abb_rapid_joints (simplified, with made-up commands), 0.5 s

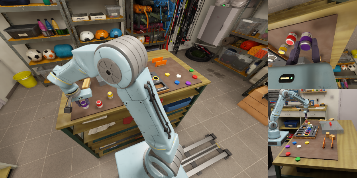R joints -33 23 12 100 -24 68 28, 426 322 93, 1 0 -100, 0 100 0, 33. Torso joints 455. Base. Camera 16 156 544, 66 -24 -71, -35 -94 0
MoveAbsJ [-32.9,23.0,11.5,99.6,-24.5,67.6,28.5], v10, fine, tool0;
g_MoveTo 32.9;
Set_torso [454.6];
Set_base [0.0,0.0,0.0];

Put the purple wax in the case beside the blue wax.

MoveAbsJ [-19.7,16.4,8.8,106.1,-21.9,67.2,11.9], v300, fine, tool0;
g_MoveTo 30.1;
